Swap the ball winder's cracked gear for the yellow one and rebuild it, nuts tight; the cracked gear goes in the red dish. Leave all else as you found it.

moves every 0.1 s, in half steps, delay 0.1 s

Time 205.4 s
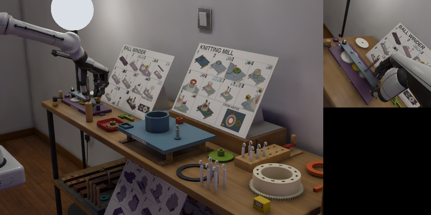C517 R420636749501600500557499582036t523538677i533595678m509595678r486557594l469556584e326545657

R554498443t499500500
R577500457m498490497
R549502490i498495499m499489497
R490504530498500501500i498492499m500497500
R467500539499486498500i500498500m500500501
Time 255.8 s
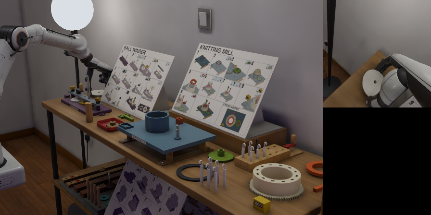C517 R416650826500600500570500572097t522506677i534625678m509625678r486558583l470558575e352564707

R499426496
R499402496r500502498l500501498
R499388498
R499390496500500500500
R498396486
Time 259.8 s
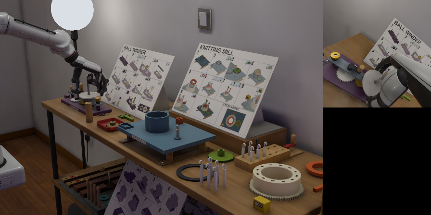C517 R414639765500600502581499559097t521506676i534624678m509624678r485561579l469560572e330545661

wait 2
Rt501516500i499492500m500492499
Rt500505500i500497500m500497500
Rt500499500i500501500m500501500
Rt500499500i500501500m500501500
Rt500499500i500502500m500502500
Rt500498500i500502500m500502500
Rt500495500i500507500m500506500r500499502l500499502
Rt501494500i500507500m500507500r501496504l501496504
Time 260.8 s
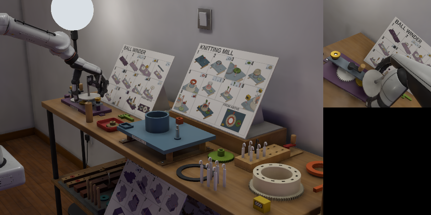C517 R414640765500600502581499559103t521503676i534627678m509627678r485561579l469560572e330545661

Rt501496500r500497509l501496508
Rt501499500r500499506l501499505
Rt500506500i500496500m500496500r500500510l501499509
R499488498t500511500i500490500m500490500
R501478498t500514500i500487500m500488500
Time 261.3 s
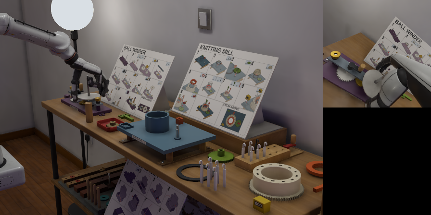C517 R414640765500600502581499559109t521501676i534631678m509631678r486557591l469556582e330545661

R502468493t500514500i500487500m500488500
R502466485t500500501i500487500m500488500
R504472472502498499500i500487500m500488500
R506484455500494500500i500488500m500488500
R507490440498492501500i500488500m500488500
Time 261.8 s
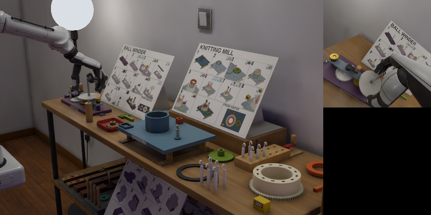C517 R415633760500600502580498560082t521507677i534610678m509612678r486557594l470555585e326545656

R509492429498492501500i500499500m500498500
R509492424500492500500t500512500i499498500m500498499r500500498l500501498
R509490422498492501500t500501499i500498500m500498500r499500500l500500499
R509492424498494501500t500505499m500496500r500500501
R509492424498494501500t500505500i500496501m500496501r500500501l501500501
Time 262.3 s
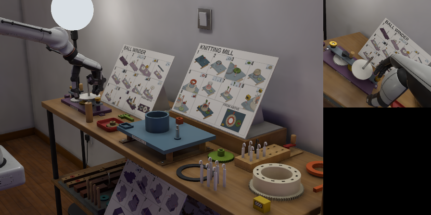C517 R417630741501600502575498566070t521512677i534602678m509603677r486557593l469556584e316546649

R509492424496492501500t500513500i500498500m500497500
R509494429496492501500t500515500
R508494441498494501500t500514500
R508496454498496501500t500503500i500499500m500499500
R504502470496496501500t501510498i499494499m500493498r500500497l500500498
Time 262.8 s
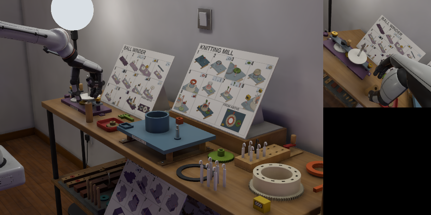C517 R420628723501600502571498570050t521528677i534599678m509600678r486557594l470556585e308547648

R503506482t500502500i500500501m500499500r500501500l500499500
R502506493t500504500i500501500r500500501l500500501
Rt500502500i500501500m500501501r500500501l500500501
Rt500512498i499495499m500495499r500500497l500501497
Rt500501500i500501500m500501500r499500500l501500500
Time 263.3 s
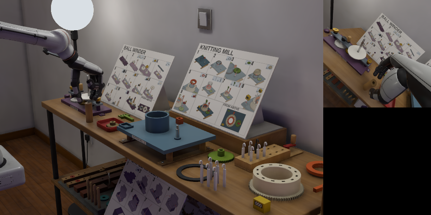C517 R420630719500600500570500571043t522533676i533598678m509598677r486557594l470555585e309547649

Rr500500501l501500501
hold
hold
R500500500
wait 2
R501516498t500502500i500498500m500498500
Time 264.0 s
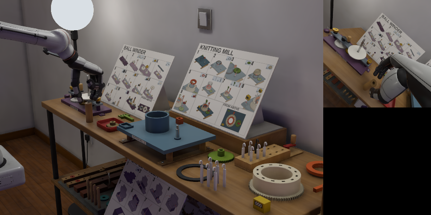C517 R420630719500600500570500571044t522534676i533599678m509599677r486557594l470556585e309547649

R504530499t500504500i500496500m500496500
R502534499
R499532498t500505500m500498500r500500499l500500499
R499520498t499500500r500499500l500500499
Rt500503500i500498500m500498500r500500499
